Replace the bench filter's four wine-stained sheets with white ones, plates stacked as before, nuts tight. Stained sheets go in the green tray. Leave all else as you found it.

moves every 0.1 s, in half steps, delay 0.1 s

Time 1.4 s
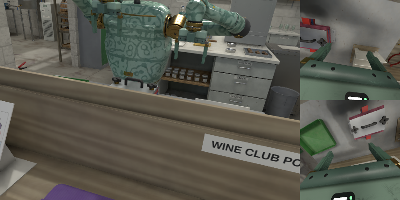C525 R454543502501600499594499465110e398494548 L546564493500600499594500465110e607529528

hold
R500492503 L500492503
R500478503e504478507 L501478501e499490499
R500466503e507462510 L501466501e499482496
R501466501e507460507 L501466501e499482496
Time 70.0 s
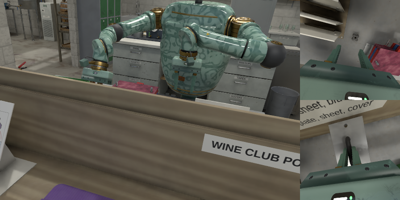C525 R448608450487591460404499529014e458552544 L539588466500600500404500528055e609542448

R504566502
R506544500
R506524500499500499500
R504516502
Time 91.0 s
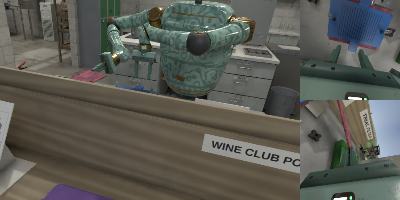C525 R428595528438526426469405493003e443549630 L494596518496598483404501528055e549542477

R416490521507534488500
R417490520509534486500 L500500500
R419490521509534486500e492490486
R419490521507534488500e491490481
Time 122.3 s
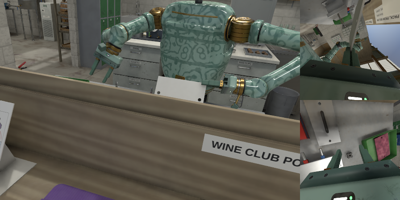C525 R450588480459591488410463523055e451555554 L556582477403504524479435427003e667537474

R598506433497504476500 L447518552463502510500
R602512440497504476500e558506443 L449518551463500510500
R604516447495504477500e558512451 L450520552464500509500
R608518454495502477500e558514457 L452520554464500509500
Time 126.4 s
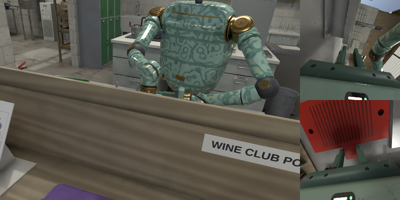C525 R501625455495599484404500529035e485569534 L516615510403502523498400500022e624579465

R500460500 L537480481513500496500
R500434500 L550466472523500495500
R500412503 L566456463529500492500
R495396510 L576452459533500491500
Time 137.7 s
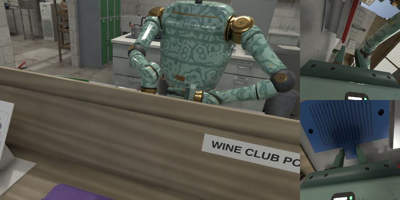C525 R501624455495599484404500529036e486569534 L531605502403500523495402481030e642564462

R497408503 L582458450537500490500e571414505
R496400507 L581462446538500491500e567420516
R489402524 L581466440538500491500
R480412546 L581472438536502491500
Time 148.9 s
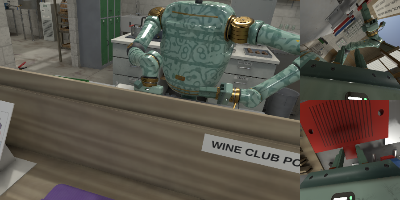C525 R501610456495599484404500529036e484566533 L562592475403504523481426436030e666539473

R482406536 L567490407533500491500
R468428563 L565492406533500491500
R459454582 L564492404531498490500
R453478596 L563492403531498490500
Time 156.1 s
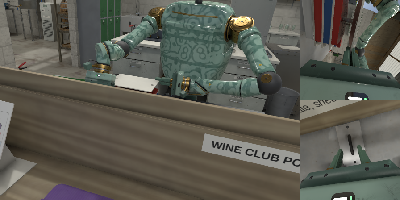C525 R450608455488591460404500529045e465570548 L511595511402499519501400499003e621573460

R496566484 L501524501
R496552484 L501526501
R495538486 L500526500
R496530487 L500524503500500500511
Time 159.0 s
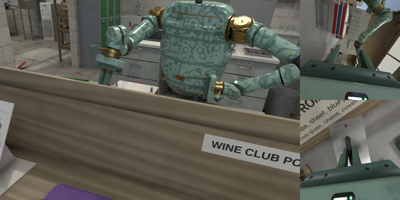C525 R457589457474591468422499563014e469565542 L548593501402499519501400499060e656551466

R532488522499538501500
R533488524500540500500
R535490525500540500500
R536490524499540501500e546522485
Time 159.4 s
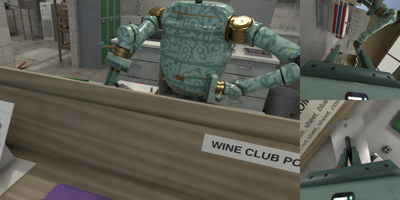C525 R463588461466591477443499582014e475568539 L548593501402499519501400499060e656551466

R535488522499538501500e553522483
R536490524499538499500e550516486
R539486521497538500500e493478493
R539488524499538501500e442436494
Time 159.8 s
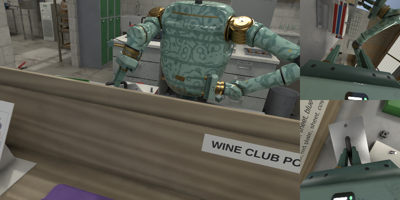C525 R471587466461591487468500595014e482570536 L548593501402499519501400499060e656551466

R533492527501540501500e431412493
R532494528501540499500e447408490
R534492528500540500500e466410488
R534490528501540501500e482412487
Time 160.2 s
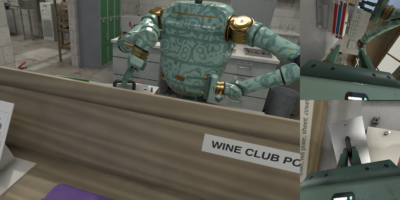C525 R478587471458591499496500600014e471552534 L548593501402499519501400499060e656551466

R533490527501538501500e495420486
R530490524500536500500e502432487
R525490518500528500500e505448490
R517490512499518501500e506462492
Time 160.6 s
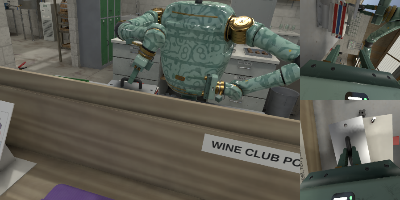C525 R484586475459591510523500597014e470539532 L548593501402499519501400499060e656551466

R508494506499508501500e503480497
R504492502e501490499
Re501496499
R501494501
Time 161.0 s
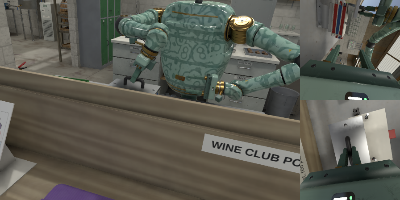C525 R486585476459591512529500596014e471537532 L548593501402499519501400499060e656551466

R501494504 L500500500
R502496517e490484504 L492514500499504493500
R500496533501500501500e480472511 L480528502499510484500
R497498555e465470521 L472540502498514477500
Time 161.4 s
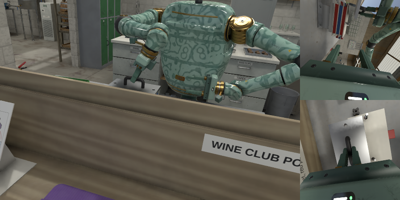C525 R486586477459591512528500596014e470536532 L548594500402501520499400500060e656551466

R496498569503502500500e456474533 L469546499497514470500
R497498576e456478535 L469550496497514467500
R498496573e461480534 L470548495495514466500
R498498557e471486527 L475546491495512466500
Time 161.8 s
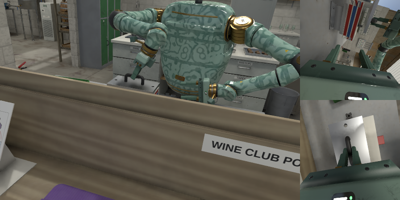C525 R485586492459590513529499596014e459530540 L540605500408522531477403503060e647552460

R500498538e482490516 L478544488494510464500
R502506520e491500508 L481540482494510464500
R503514509e499510501 L485536484497510465500
R501516501e501514499 L485528478494506464500e472512491
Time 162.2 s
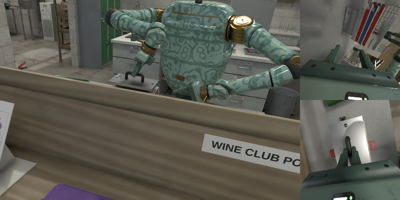C525 R485588499459590513529499596014e457530542 L536613498417543536457410508060e642554459

R500518500e501516499 L487528477493504463500e469510488
R503520500e501518499 L491524473491504464500
R501520501500500500531e501516499 L492516471493504466500
R501512501 L495510472491502464500
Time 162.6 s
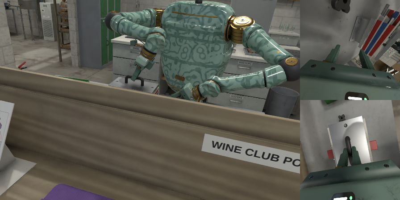C525 R485593499459590513529499596014e457535542 L532619492435566537434427515060e632554455

L498504472488502464500
L498498469488502464500
R501498501 L497494467487500466500
R508482500 L498486466486500467500
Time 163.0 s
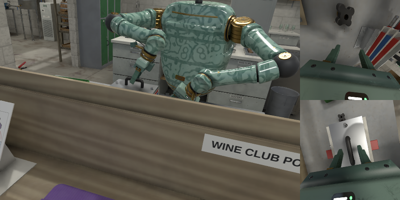C525 R485594499459590513529499596045e457535542 L532620486455583532418447520060e622549450

R511464498501500499515 L501480466486500467500
R489456500497500491500 L503472465484500468500
R453462506495500483500 L501466463481500468500
R419478513492500477500 L500460462478500468500
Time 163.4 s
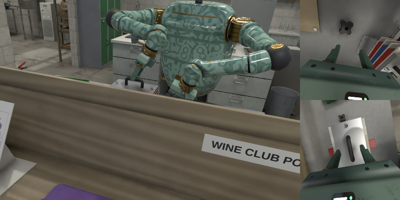C525 R484587498463592512529499596060e453531546 L532615478475594521408470525060e611540448

R400494517492500474500 L498452460477500470500
R396502518492500474500e445556593 L500446459477500472500
R396504518491502476500 L500448462477500475500
R396510518491502473500 L499484476484500485500
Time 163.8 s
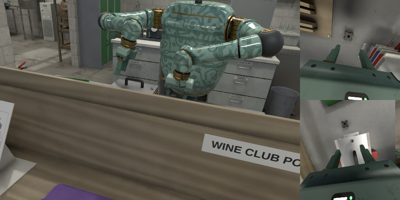C525 R464586502481598507529499596060e442541565 L532605470495600505404494527060e600527448

R400522517490500471500 L499526493
R415548514491500478500 L501546501
R436574511493500487500 L503542500
R464592506497500494500 L503524500500502500500
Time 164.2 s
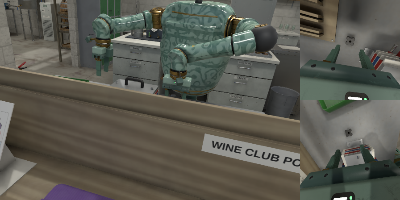C525 R444593505499600500530500596060e439552577 L532610468500600500404500527060e597531448

R486596502 L501508501
R500578500
R504552499
R504524499
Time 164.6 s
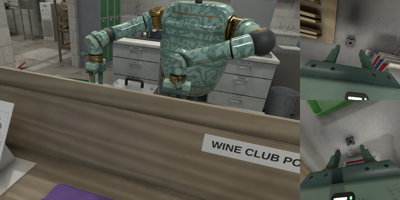C525 R440611506500600500530500595060e442561578 L532612468500600500404500528060e597532448

hold
R503500500
hold
R501502501 L500502500
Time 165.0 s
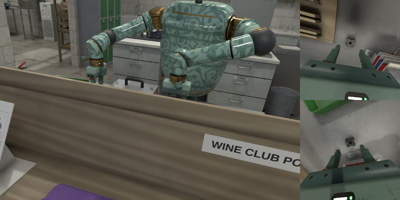C525 R441613506500600500530500596060e442561578 L532612468500600500404500528060e597532448

R501512501 L500514500
R501526501500498500500 L499528501500498500500
R501542501 L499544501
R501548501 L499550501e489526502
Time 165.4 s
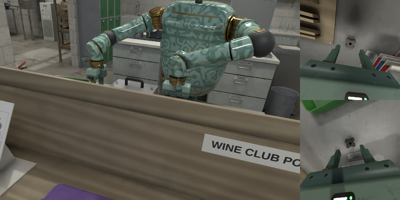C525 R441617506500600500529500596060e443564578 L531616468500600500404500527060e596535449

R501546501 L501548501
R501538501 L500540500
R501532501 L500532500
R501526501 L501526501
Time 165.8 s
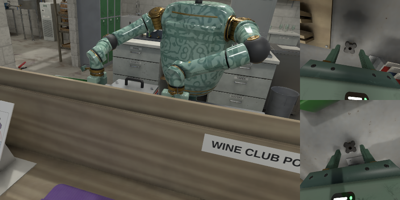C525 R441625506500600500529500596060e445568578 L531625468500600500404500527060e594539449

R501514501 L501514501
hold
R500498500
R500498500500500500460 L500498500500500500460
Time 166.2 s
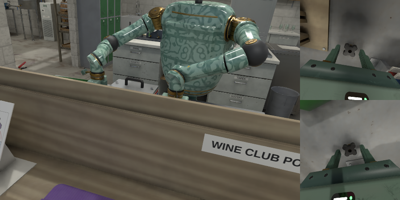C525 R441629507500600500529500596060e446569578 L531629468500600500404500527060e594542449

R500500500500500500460 L500498500500500500460
R500500500500500500460 L500500500500500500460
R501500501500500500490 L501500501500500500490
R501500501500500500490 L501500501500500500490
R501500501500500500490 L501500501500500500490
R500496500 L500496500
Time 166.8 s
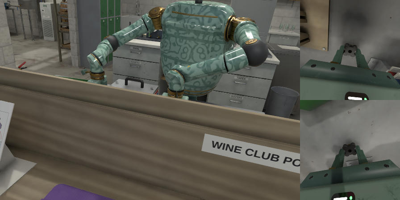C525 R441629506500600500529500596036e446569578 L531629468500600500404500527036e594542449

R500482500 L500482500
R500462500 L500464500
R500436503 L501438501
R500420503500496500500 L499418501
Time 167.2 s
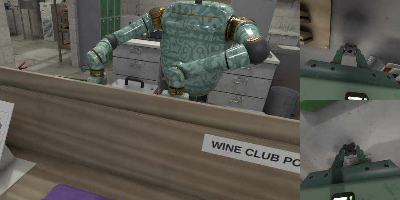C525 R441622507500600500529500596036e444566579 L531622468500600500404500527036e595537449

R500432500500484500500 L499402501
R500452500500472500500 L500392500
R501468501500464500500 L500392500
R501472501500462500500e500498497 L501404501
